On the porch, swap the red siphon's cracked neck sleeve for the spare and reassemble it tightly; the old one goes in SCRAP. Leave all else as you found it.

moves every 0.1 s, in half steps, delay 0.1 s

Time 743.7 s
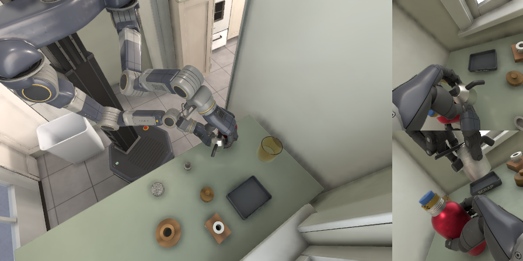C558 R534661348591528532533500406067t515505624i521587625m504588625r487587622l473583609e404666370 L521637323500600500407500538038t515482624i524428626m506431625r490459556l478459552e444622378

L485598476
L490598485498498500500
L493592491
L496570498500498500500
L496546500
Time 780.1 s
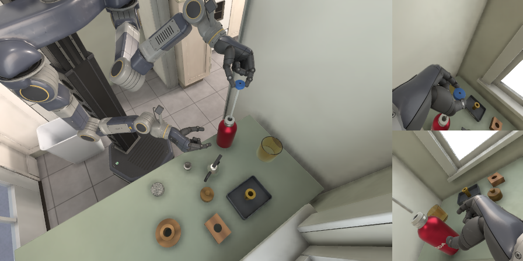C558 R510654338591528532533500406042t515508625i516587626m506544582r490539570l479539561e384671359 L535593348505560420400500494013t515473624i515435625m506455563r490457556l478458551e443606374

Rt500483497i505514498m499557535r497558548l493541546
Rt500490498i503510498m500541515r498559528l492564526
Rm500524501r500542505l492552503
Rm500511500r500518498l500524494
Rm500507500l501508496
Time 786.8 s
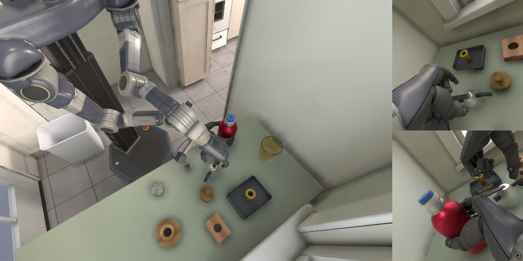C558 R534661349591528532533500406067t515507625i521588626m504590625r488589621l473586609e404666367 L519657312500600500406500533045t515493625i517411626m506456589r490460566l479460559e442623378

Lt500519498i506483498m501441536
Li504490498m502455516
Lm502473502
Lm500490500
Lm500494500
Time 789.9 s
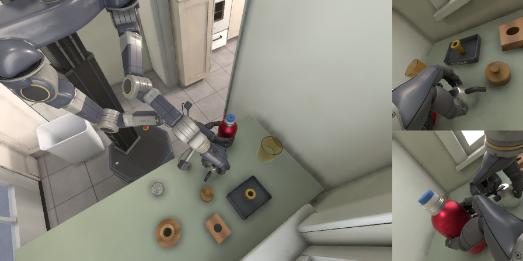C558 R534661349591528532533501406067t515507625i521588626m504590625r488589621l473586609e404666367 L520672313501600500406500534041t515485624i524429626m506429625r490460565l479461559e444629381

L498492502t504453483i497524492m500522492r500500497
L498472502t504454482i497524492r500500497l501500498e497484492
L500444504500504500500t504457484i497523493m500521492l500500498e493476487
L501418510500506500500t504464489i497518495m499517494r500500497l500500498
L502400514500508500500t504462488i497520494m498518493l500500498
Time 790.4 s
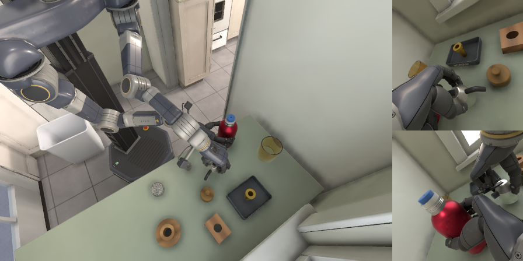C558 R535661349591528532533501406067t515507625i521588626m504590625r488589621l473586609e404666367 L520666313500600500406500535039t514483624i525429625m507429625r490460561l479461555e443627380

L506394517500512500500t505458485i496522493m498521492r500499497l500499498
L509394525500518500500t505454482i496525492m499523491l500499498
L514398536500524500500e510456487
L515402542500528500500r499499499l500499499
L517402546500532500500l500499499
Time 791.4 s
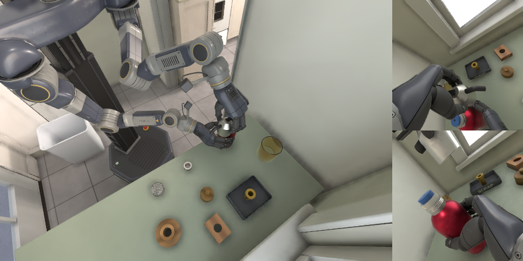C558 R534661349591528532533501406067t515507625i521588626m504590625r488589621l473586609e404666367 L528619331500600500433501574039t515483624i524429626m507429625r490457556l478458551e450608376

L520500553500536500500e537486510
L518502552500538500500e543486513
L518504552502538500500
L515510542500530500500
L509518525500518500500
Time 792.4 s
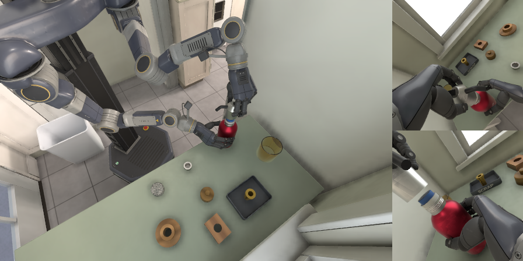C558 R534661349591528532533500406067t515507625i521588626m504590625r487589622l473586609e404666367 L535623349500600500471500596039t515483624i524429626m507429625r490457556l478458551e463606380

L498504498
L496510496500500498500
L496518498
L498524500
L498528500
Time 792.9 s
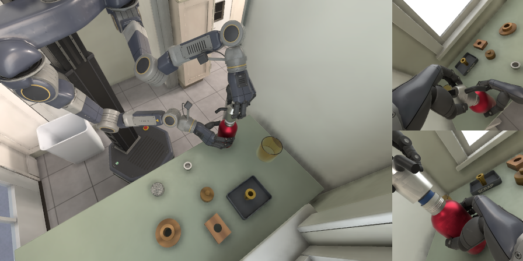C558 R535661349591528532533500406067t515507625i521588626m504590625r487589622l473586609e404666367 L535625348501600500471500596039t515483624i524429626m507429625r490457556l478458551e462608380

L498528500
L498524502
L498516502500502498500
L496506500500510498500
L496504502500520500500
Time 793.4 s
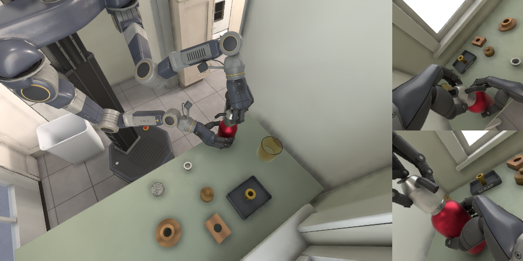C558 R534661349591528532533500406067t515507625i521588626m504590625r487589622l473586609e404666367 L535632348502600500472501596039t515483624i524429626m507429625r490457556l478458551e461612381

L498504502500528502500
L498504502500532502500
L498504502500534502500
L496504502500536502500e529482513
L496504502502534500500
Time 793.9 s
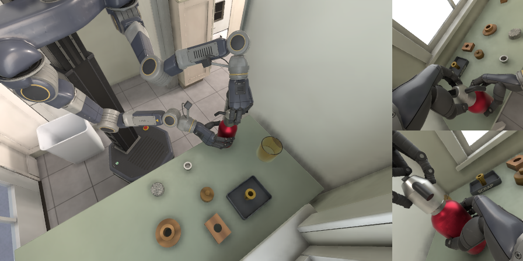C558 R534661349591528532533500406067t515507625i521588626m504590625r487589622l473586609e404666367 L535632348502600499496501600039t516483624i524429626m507430625r490457556l478458551e467610383

L496504502502534500500
L496504504500536502500
L498502504500534502500
L498502504502530502500
L496504504502526500500
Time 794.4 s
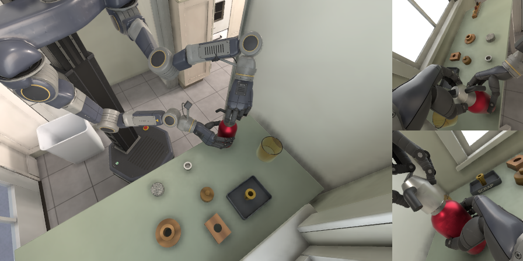C558 R534661349591528532533500406067t515507625i521588626m504590625r487589622l473586609e404666367 L534632348501600498528501596039t516483624i524429626m507430625r490457556l478458551e475605387

L496504504500516500500
hold
hold
Lt502464489i497519494m499517493
Lt501487498i499507499m500506498
Lt500501500i500499500m500499500
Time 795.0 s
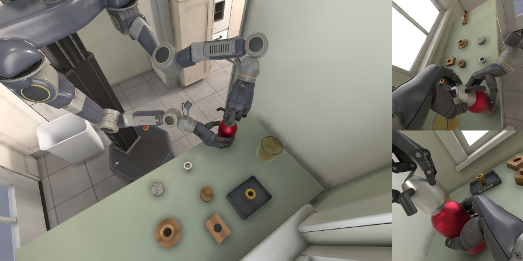C558 R534661349591528532533500406067t515507625i521588626m504590625r487589622l473586609e404666367 L534632348501600498540501592039t515483624i524429626m506429625r490457556l478458551e478604389

Lt500502500i500498500m500498500
Lt500503500i500497500m500497500
Lt500503500i500496500m500496500
Lt500508499i500489499m500488500r500503503l500502503
Lt500508500i500488500m500488500r500502504l500501503
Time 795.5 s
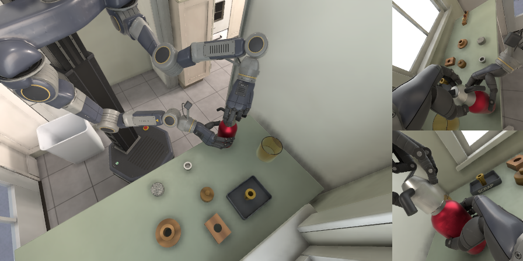C558 R534661349591528532533500406067t515507625i521588626m504590625r487589622l473586609e404666367 L534632348501600498540501592049t515488624i524424626m506424625r490457556l478458551e478604389

L498502502t500505500i500492500r500502509l501502506
Lt500501500m500497500r500501508l501501503
L500500502500498502500t500499500r500501507
Rt501547487 L504492504491492507500r500500508l500500502
L509480505480484512500t500499500
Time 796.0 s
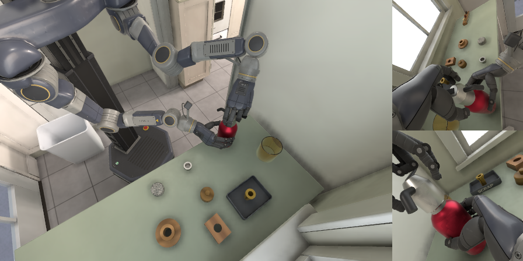C558 R534661349591528532533501406067t516507625i521588625m504590625r487589622l473586609e404666367 L534632349500600496538503592065t515494624i524414626m506414625r490460566l478460556e478604389

L513470508475480511500r500499502
L515468508471478511500r500499497l500500502
L518470504471478509500
L522472499473474505500r500500498e496494496
L527482489480470502500r500501498e489496491
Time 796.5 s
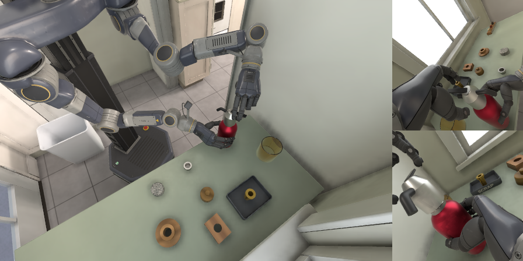C558 R535661349591528532533500406067t515507624i521588626m504590625r487589622l473586609e404666367 L539624349494595471518530594064t515493624i524414626m506414625r490459568l478460559e478604390

L529490479484468500500
L522496464486466500500r500500499
L512496451486464498500
L491496443486466496500
L468496444484466496500
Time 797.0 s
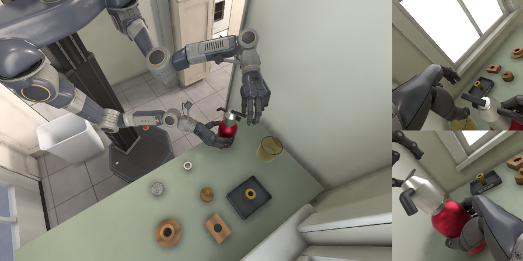C558 R535661349591528532533500406067t515507624i521588626m504590625r487589622l473586609e404666367 L546622339506590456488544589064t515493624i524414626m506414625r490460566l478460559e471605385

L446498461490466497500e396524457
L432500482498464500500e383524464
L432500512500464500500e386528476
L439502539500464500500e397526488
L460502562502464500500t503502501e420522497
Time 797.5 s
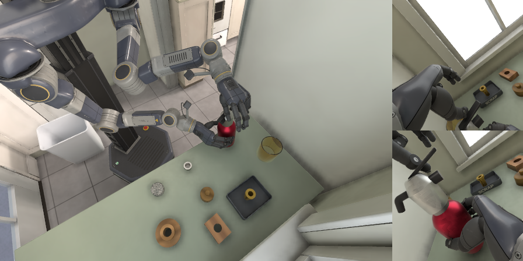C558 R534660349591527532533500406067t515506624i522587625m505589625r487589622l473586609e404666367 L532621334523586455461550577061t513490624i524414626m506414625r490460566l478460559e443612375

L485502575502466500500t503505501e451520502
L515504574500474500500t503505500e490506501
R500502500 L541504565500484500500
L561500544t500503499
L570498518t498502500
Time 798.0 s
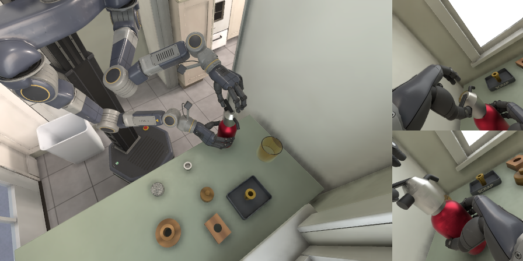C558 R534661349591528532533500406067t515506624i521588625m504589625r487589622l473586609e404666367 L535622352532587462444550566065t518493625i524414626m506414625r490460566l478460559e434615375

L568498488t497501500
L557498462e546484505
L535498442t497498500e520482500
L510498429t498497500
L478498429t499496500
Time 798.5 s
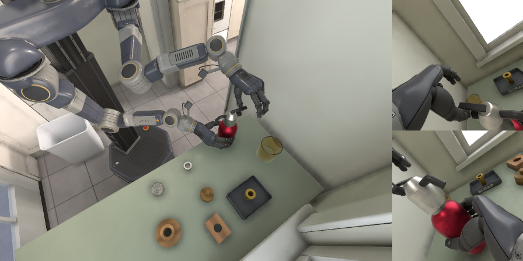C558 R535661349591528532533501405067t516506624i521588625m504589625r487589622l473586609e404666367 L550622344532587462444550566068t514496624i524414626m506414625r490460566l478460559e448612376

L453498440t500496500
L434498464t501496500
L427498489t503498500e434508494
L431500520e438510499
Rt500547488r501493500 L442502546t504502500e451514502
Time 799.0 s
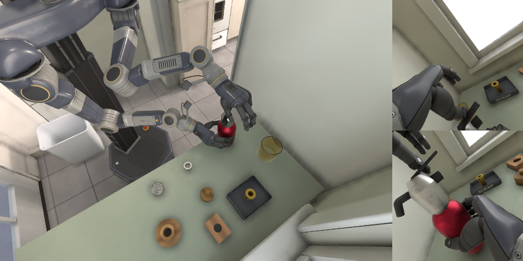C558 R534660349591527532533500406067t516506624i521588625m505589625r487589622l473586609e404666367 L535622334533586462444550566060t512489624i524414626m506414625r490460566l478460559e435613374

L466504564t504504500e477512503
L491502573t503505500
L522502571t501506500
L545502560t500505500
L552500536t499504500e560488501
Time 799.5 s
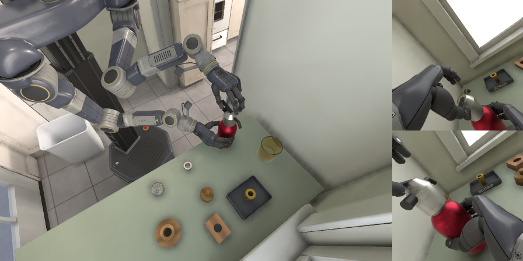C558 R534661349591528532533500406067t515506624i521588625m504589625r488589622l473586609e404666367 L534623352532587462444550566064t518493624i524414626m506414625r490460566l478460559e435616375

L548498516t498503500e552486502
L536498504t497501500e538490502
L524494499502498500500
L513482495509490507500t497499500
L504472496516480514500t497498500
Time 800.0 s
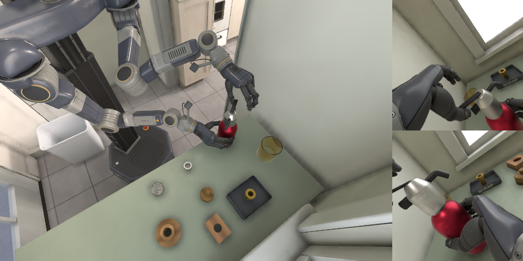C558 R535661349591528532533501406067t515506624i521588625m504589625r488589622l473586609e404666367 L543622354531588464442548566068t516496624i524414626m506414625r490460566l478460559e444614376

L495472493520478520500t497496500
L485482488521480523500t498495500
L476498481521482525500t500497500
L468506478521482525500t501499500
L468508480519480524500
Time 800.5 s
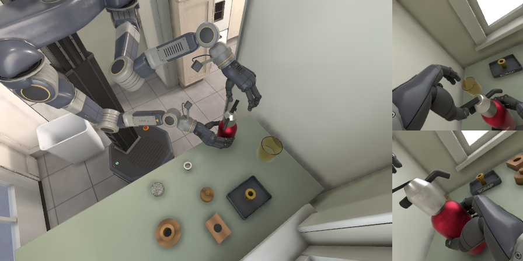C558 R534661349590528532533500406067t515506624i521588625m504589625r488589622l473586609e404666367 L540619351517598486423522560064t514493624i524414626m506414625r490460566l478460559e443606374

L474508485517476524500t501500500
L485506494512472520500e506480499
L494502501507470513500
L496502504503480506500
hold
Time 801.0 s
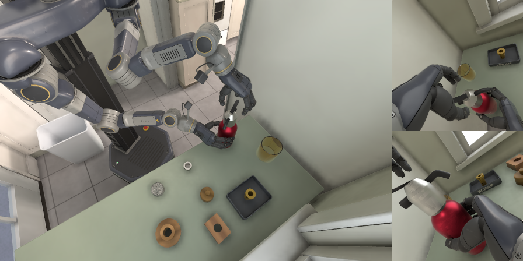C558 R535661349590528532533500406067t515506624i521588625m504589625r488589622l473586609e404666367 L535621349501600500409501541064t515493624i524414626m506414625r490460566l478460559e442602373

hold
hold
L498510500500512502500
L498524500500520502500
L500540502500516500500
L498550502500510500500
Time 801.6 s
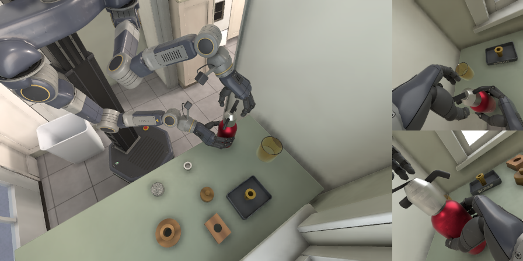C558 R534661349590528532533501406067t515506624i521588625m504589625r488589622l473586609e404666367 L535624349499600500411499546064t515493624i524414626m506414625r490460566l478460559e443602374

L498544502500506500500
L498530500
L498514500
L498504502
hold
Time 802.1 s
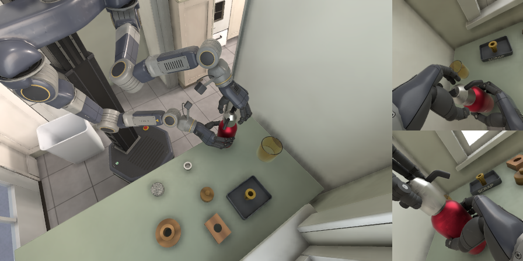C558 R534661349590528532533501406067t515506624i521588625m504589625r488589622l473586609e404666367 L535633349499600500414499551064t515493624i524414626m506414625r490460566l478460559e442608374

Rt503547488i498475497m500486499
Lt500496500i500504500m500504500
Lt500495500m500505500
Lt500495500i500505500m500505500
Lt500496500i500505500m500505500
Lt500496500i500505500m500505500
Lt500496500i500505500m500505500
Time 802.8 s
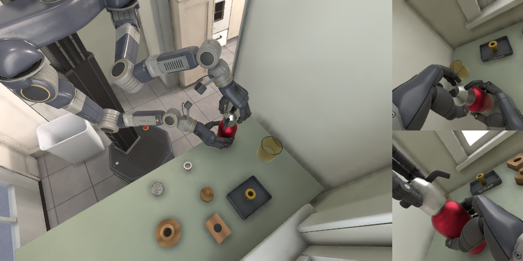C558 R534661349590528532533500406067t515506624i521588625m504589625r488589622l473586609e404666367 L535634349499600500414499551053t515487624i524420626m506420625r490460566l478460559e442608374

Lt500496500i500506500m500505500
Lt500496500i500506500m500505500
Lt500501500i500506500m500505500
Lt500499500i499502500m500501500
Lt501481497i498509498m500507498r500500499l501500499
Lt503464489i498517495m499515494r500500497l501500497
